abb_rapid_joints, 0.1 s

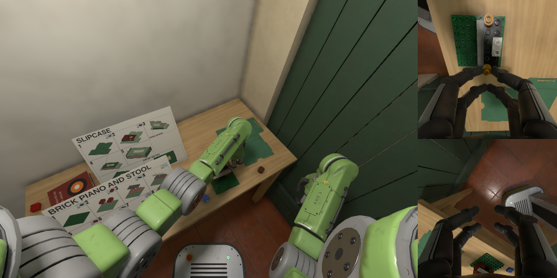R joints 36 -34 58 78 133 129 -63, 337 -388 122, 0 -2 -100, -94 34 -1, 25, tips 19 -21 146, 18 20 147, -18 20 146, -18 -20 146. L joints -35 23 34 31 34 -106 -86, 510 -110 94, -1 0 -100, 91 43 -1, 10, tips 19 12 146, 18 -14 146, -18 -5 145, -18 6 145. Torso joints 828. Base. Head 0 55. Camera 104 -1 865, 57 0 -82, 0 -100 0
T_ROB_R: MoveAbsJ [36.0,-33.5,58.5,78.4,133.0,128.8,-62.7], vmax, fine, tool0;
T_ROB_R: g_MoveTo 25.1;
T_ROB_R: Set_thumb [18.5,-20.7,146.3];
T_ROB_R: Set_index [18.4,20.4,146.9];
T_ROB_R: Set_middle [-18.4,20.0,146.2];
T_ROB_R: Set_ring [-18.4,-19.9,146.3];
T_ROB_L: MoveAbsJ [-35.4,23.0,33.6,30.5,33.7,-105.6,-86.0], vmax, fine, tool0;
T_ROB_L: g_MoveTo 10.3;
T_ROB_L: Set_thumb [18.5,11.9,146.0];
T_ROB_L: Set_index [18.4,-14.5,146.2];
T_ROB_L: Set_middle [-18.4,-5.2,145.5];
T_ROB_L: Set_ring [-18.4,5.7,145.4];
Set_torso [828.3];
Set_base [0.0,0.0,0.0];
Set_head [0.0,55.0];

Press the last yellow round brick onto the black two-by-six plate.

T_ROB_R: g_MoveTo 25.0;
T_ROB_R: Set_thumb [18.5,-20.5,146.3];
T_ROB_R: Set_index [18.4,20.3,146.9];
T_ROB_R: Set_middle [-18.4,19.6,146.0];
T_ROB_R: Set_ring [-18.4,-19.5,146.2];
T_ROB_L: MoveAbsJ [-35.5,23.8,32.0,30.1,32.9,-104.0,-86.8], vmax, fine, tool0;
T_ROB_L: g_MoveTo 0.0;
T_ROB_L: Set_thumb [18.5,1.0,141.1];
T_ROB_L: Set_index [18.4,1.2,140.1];
T_ROB_L: Set_middle [-18.4,9.7,138.3];
T_ROB_L: Set_ring [-18.4,-8.3,138.3];
Set_base [0.0,0.1,0.0];
Set_head [0.1,55.0];
